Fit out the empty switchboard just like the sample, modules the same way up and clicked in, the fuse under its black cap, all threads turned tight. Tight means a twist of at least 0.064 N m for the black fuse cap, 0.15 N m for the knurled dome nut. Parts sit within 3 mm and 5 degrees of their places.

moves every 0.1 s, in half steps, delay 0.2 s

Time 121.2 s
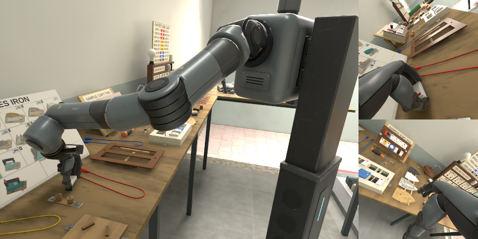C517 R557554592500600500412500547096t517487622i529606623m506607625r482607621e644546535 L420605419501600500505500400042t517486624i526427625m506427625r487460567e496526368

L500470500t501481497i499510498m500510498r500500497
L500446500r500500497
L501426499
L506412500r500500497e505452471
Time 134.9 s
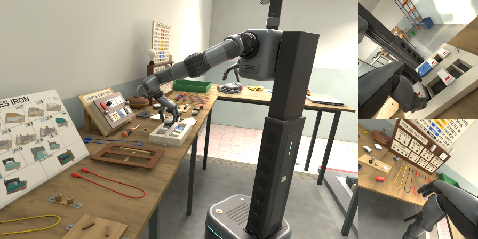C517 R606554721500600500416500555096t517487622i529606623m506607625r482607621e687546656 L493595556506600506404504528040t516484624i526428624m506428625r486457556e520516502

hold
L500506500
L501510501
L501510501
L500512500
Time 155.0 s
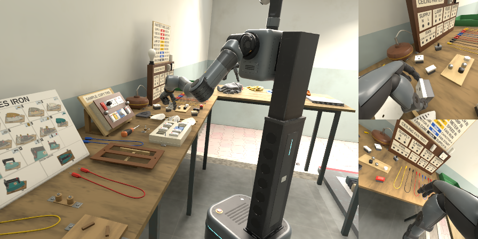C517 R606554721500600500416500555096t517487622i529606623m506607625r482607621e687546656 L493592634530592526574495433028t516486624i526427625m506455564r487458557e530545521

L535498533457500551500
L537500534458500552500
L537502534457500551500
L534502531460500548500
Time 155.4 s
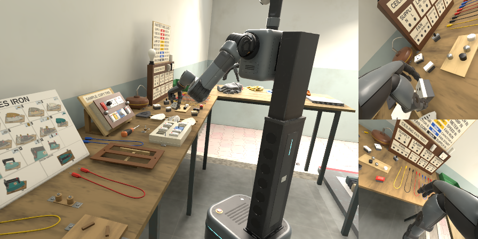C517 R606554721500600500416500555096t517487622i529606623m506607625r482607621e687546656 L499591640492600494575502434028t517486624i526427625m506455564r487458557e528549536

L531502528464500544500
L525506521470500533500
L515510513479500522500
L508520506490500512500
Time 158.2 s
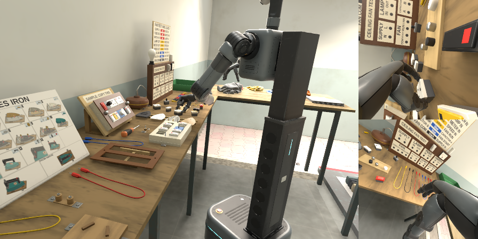C517 R607554721500600500416500555096t517487622i529606623m506607625r482607621e687546656 L507604648446573457572512431029t516487623i526426625m506455564r486457557e533552566

Lt501502500i500498500
Lt501505500i501493500m500500502r500500502
Lt501509500i501487500m500501505r500501505
Lt500507500i501489500m500500506r500502506
Lt500503500m500500506r500501506
Lm500500506r500500505
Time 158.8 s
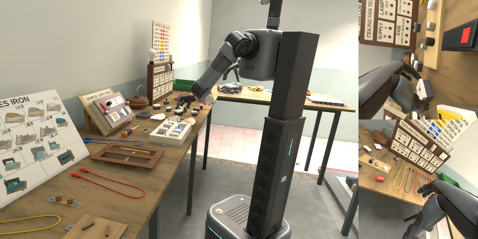C517 R606554721500600500416500555096t517487622i529606623m506607625r482607621e687546656 L507604648447573457572512431039t517493624i527419625m506456566r487459559e533552566

Lt500499500
L500498500m500500503r500500502
L501494501r500500501
L504490504m500500501
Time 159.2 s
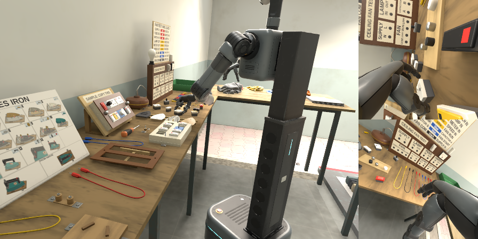C517 R606554721500600500416500555096t517487622i529606623m506607625r482607621e687546656 L507604648446573457572512431045t517496623i527412625m506456573r487460565e533552566

L510482507
L514474509
L512470510
L510470507
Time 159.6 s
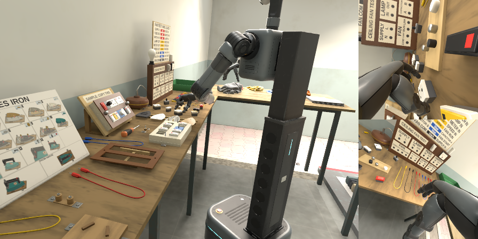C517 R606554721500600500416500555096t517487622i529606623m506607625r482607621e687546656 L508602649446573457572512431045t517495623i527412625m506456575r487460566e533552566

L507466505
L503456500
L500446500e484490501
L500444500e484488504
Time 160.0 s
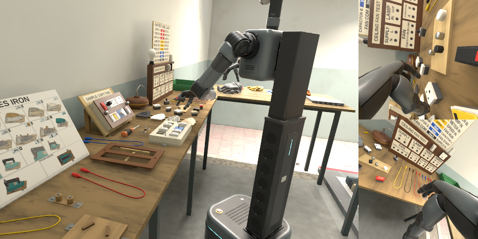C517 R606554721500600500416500555096t517487622i529606623m506607625r482607621e687546656 L511595651446573457572512431045t517495623i527412625m506456575r487460566e533552567

L500456500e490492504
L500472500
L500486500
L500496500
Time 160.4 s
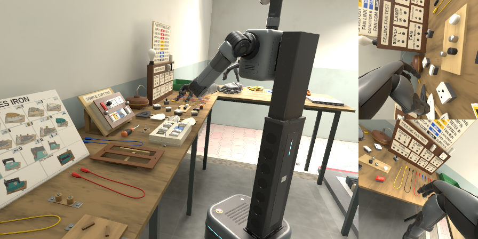C517 R606554721500600500416500555096t517487622i529606623m506607625r482607621e687546656 L511584651446573457571512431045t517495623i527412625m506456575r487460566e530550568

hold
hold
Li500499500m500500501
Lt500504501i500495501m500499512
Lt500510500i501490500m500489531
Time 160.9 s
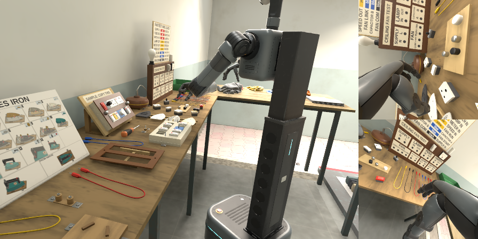C517 R606554721500600500416500555096t517487622i529606623m506607625r482607621e687546656 L511582651446573457572512431045t517495623i527412625m506456575r487460566e530550568

Lt500514499i502484499m500461546
Lt500513498i501489499m500440538
Lt500509498i501493499m500454519
Li500497499m500473502
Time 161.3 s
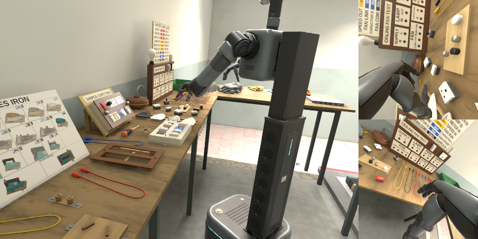C517 R606554721500600500416500555096t517487622i529606623m506607625r482607621e687546656 L511582651446573457572512431072t517507623i529399625m506436615r487460566e530550568

Lm500488499
hold
L506500503503498497500t500495501i499509501m500508500
L514504509507494490500t500489502i499515501m500512500
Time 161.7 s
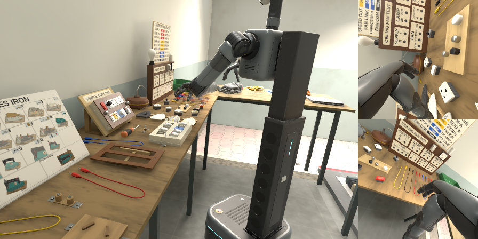C517 R606554721500600500416500555096t517487622i529606623m506607625r482607621e687546656 L511582651446573457572512431096t516513622i529394623m506396625r487460566e530550568

L532508517516488479500m500512500
L553512528530482467500t500493501i500505500
L571516538541476459500t500496500i500502500m500504500
L582520542550470457500t500497500
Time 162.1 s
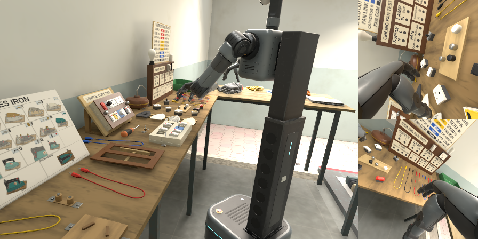C517 R606554721500600500416500555096t517487622i529606623m506607625r482607621e687546656 L516584654458582461577510437079t517503624i528408624m506406625r487460566e533551569

L578524537548472461500t500496500i500501500e555526495
L564528531542478469500t500498500i500502500m500502500e537518487
L544528522532484479500t500492501i500504501m500504500r500500498e515510486
L522524509516492488500t500499500i500501500m500501500r500500501e499502490
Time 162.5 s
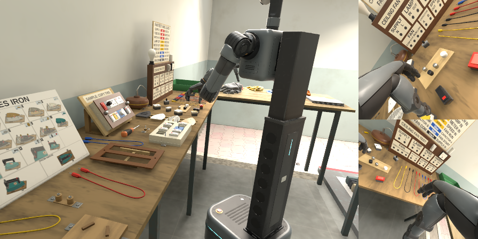C517 R607554721500600500416500555096t517487622i529606623m506607625r482607621e687546656 L534589664492599489590502457073t517499624i528409625m506409625r487460566e545557570

L508516503506496495500i500498500m500499500r500500501e493500495
hold
Lm500498500
hold
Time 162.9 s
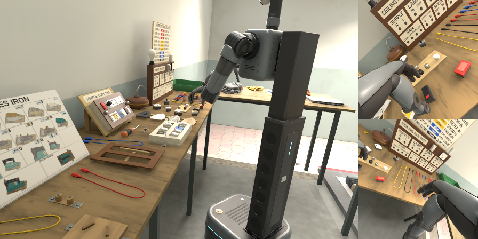C517 R606554721500600500416500555096t517487622i529606623m506607625r482607621e687546656 L539594666501600500593499463070t517497624i527410625m506410625r487460567e547558568

hold
L500506500t500496500i500505500m500505500
L499514501
L499526501501502501500m500505500
L500534500t500497500i500505500m500505500
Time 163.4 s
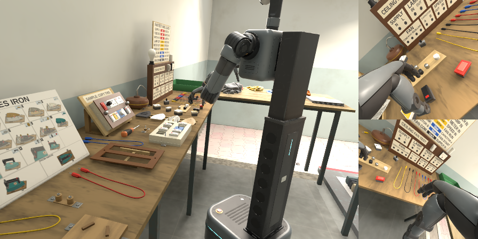C517 R606554721500600500416500555096t517487622i529606623m506607625r482607621e687546656 L539595666501600500593499463068t517496624i527411625m506411625r487460567e547558568

L500538500t500497500i500505500m500505500
L501536501t500497500i500505500m500505500
L500526500t500497500i500505500m500505500
L500514500t500496500i500505500m500505500
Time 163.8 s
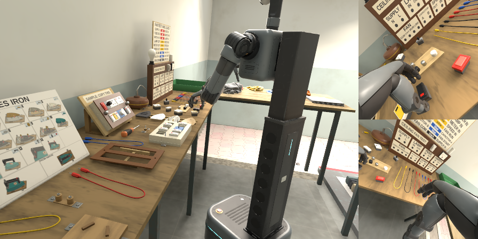C517 R606554721500600500416500555096t517487622i529606623m506607625r482607621e687546656 L539602667500600500593500462058t517492624i527417625m506417625r487460567e547559567

L500506500t500496500i500505500m500505500
Lt500496500i500505500m500505500
Lt500496500i500505500m500505500
Lt500496500i500505500m500505500
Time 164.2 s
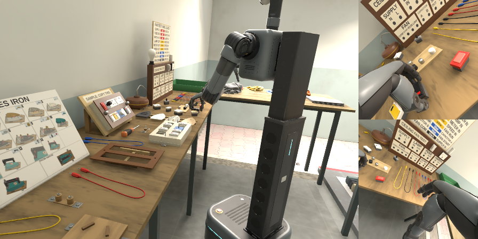C517 R606554721500600500416500555096t517487622i529606623m506607625r482607621e687546656 L539605667500600501593500462049t517488624i526423625m506423625r487460567e548559567

Lt500495500i500505500m500505500
Lt500499500i500501500m500501500
Lt500492499i500503499m500503499r500500499
L500498500t501485498i500506499m500506498r500500497
L500488500t501480496i499509498m500509497
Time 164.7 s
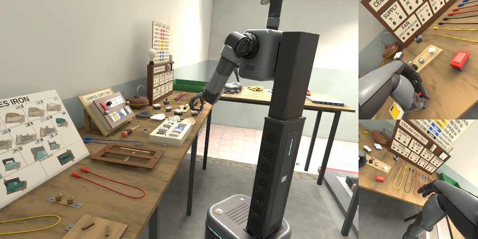C517 R606554721500600500416500555096t517487622i529606623m506607625r482607621e687546656 L539605667500600501593500462042t517486624i526427625m506428625r487460567e548559567

L500472500r500500497
L499448499500502500500t502480497i499511498m500511497r500500497
L497426497500504500500r500500497e484492504
L489418488500516500500r500500497
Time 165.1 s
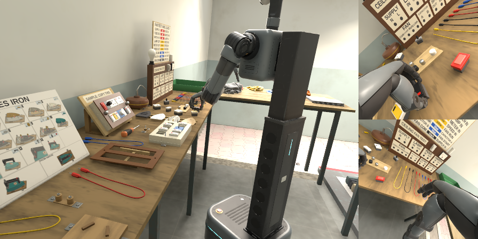C517 R606554721500600500416500555096t517487622i529606623m506607625r482607621e687546656 L539602667500600501593500462040t516484623i526427625m506428625r487460564e548559567

L478422474500534500500r500500497
L462442450499556499500
L452462433499576499500r500499497e423472386
L450480419500586500500e419452365
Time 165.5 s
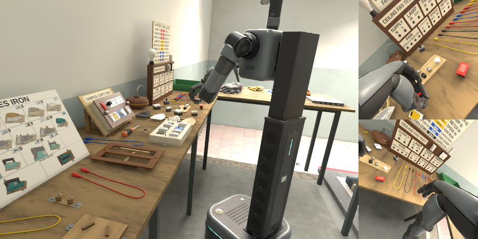C517 R607554721500600500416500555096t517487622i529606623m506607625r482607621e687546656 L537585664500600501587501450040t517485624i526428625m506429625r487459560e542557563

L451494412500590500500
L456500405500594500500r500499499
L460500401499592499500
L465500402500586497500
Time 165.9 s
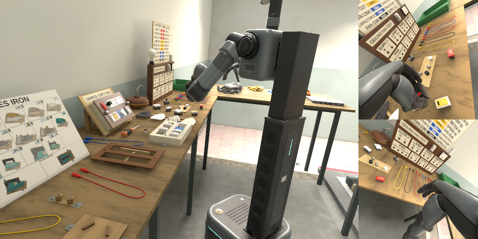C517 R606554721500600500416500555096t517487622i529606623m506607625r482607621e687546656 L526580647500600500541500409040t517485624i526428625m506429625r487459558e526548536

L469500404500580497500
L472500404499576499500e471380453
L474500401499574499500e487406465
L476500394497578497500e497430473
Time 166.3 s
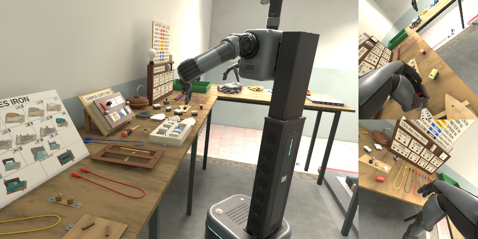C517 R606554721500600500416500555096t517487622i529606623m506607625r482607621e687546656 L519581625500600500475500403040t517485624i526428625m506429625r487458557e513519514

L478498382497584497500e505452476
L481498370499590496500e510460475
L483502361497592497500e508454479
L486506358499590499500
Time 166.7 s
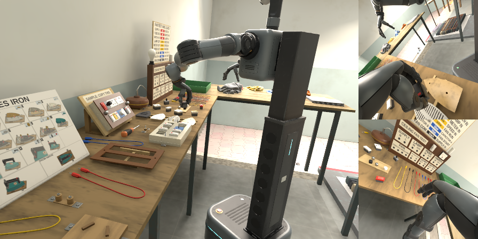C517 R607554721500600500416500555096t517487622i529606623m506607625r482607621e687546656 L514580602499600500424500435040t517485624i526428625m506429625r487458557e513503507

L492514361496586498500
L495526374496574498500
L497538405497554500500
L498542439497534500500
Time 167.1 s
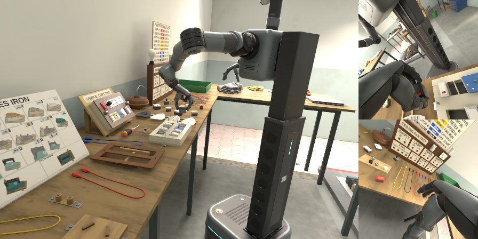C517 R606554721500600500416500555096t517487622i529606623m506607625r482607621e687546656 L512582571500600501400500498040t517485624i526428625m506429625r487458557e515491503

L498534472
L498522491
L499510499499500501500
hold
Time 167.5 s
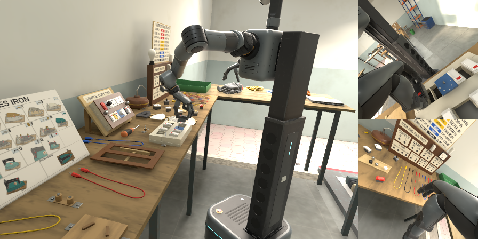C517 R606554721500600500416500555096t517487622i529606623m506607625r482607621e687546656 L512590557501600501403501526040t517485624i526428625m506429625r487458557e516491501

hold
hold
L499504499
L500508500499502499500
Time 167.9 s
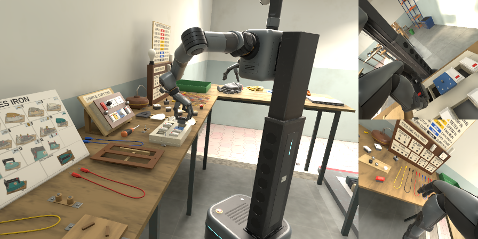C517 R607554721500600500416500555096t517487622i529606623m506607625r482607621e687546656 L512591557501600500403501526040t517485624i526428625m506429625r487458557e516493501

L500512500
L499516501499502496500
L499514501499504496500
L500510500
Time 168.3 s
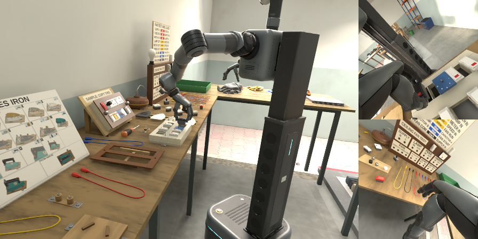C517 R606554721500600500416500555096t517487622i529606623m506607625r482607621e687546656 L512593557502600500404502527040t517485624i526428625m506429625r487458557e516495501

hold
hold
hold
L500502500
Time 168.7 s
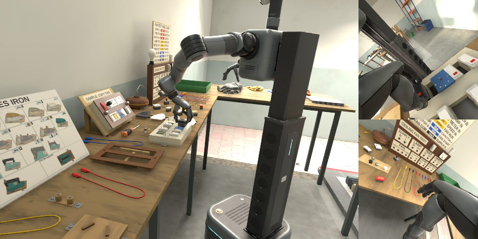C517 R606554721500600500416500555096t517487622i529606623m506607625r482607621e687546656 L512595557503600499404504529040t517485624i526428625m506429625r487458557e516499502

L500508500
L500510500
L500508500
L500508500
hold
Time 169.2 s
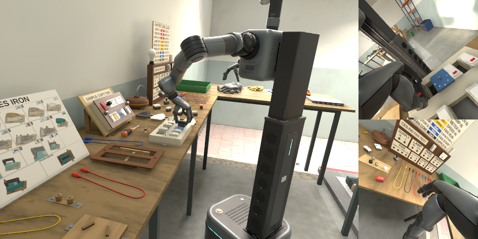C517 R606554721500600500416500555096t517487622i529606623m506607625r482607621e687546656 L511596557503600499404503529040t517485624i526428625m506429625r487458557e516501502

hold
hold
L500504500t501490499i500505499m500505499
L500508500t500501500i500501500m500501500
L500512500i500499500m500499500
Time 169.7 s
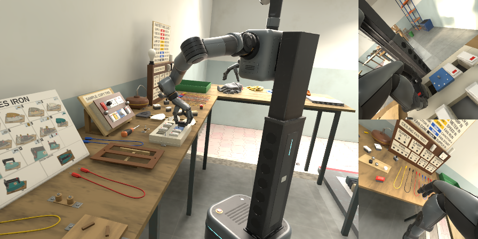C517 R606554721500600500416500555096t517487622i529606623m506607625r482607621e687546656 L511597557503600499404504529040t517485624i526428625m506429625r487458557e516502502

L500512500t500501500i500498500m500498500
Lt500501500i500497500m500497500
L500498500t500502500i500497500m500497500
L500486500t500508500i501490500m500489500r500501504
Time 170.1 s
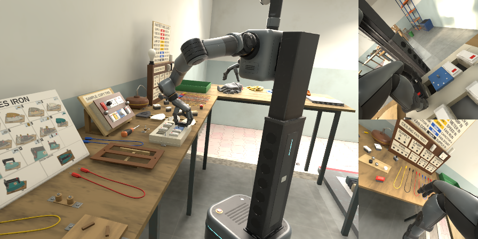C517 R607554721500600500416500555096t517487622i529606623m506607625r482607621e687546656 L512599557503600499404504529043t517487624i526427625m506427625r487458557e516503502

L500472500t500512500i501486500m500485500r500502506
L507468499i501486500m500485500r500502507
L517474495499500499500t500505500r500501505
L529482490499500496500r500500504
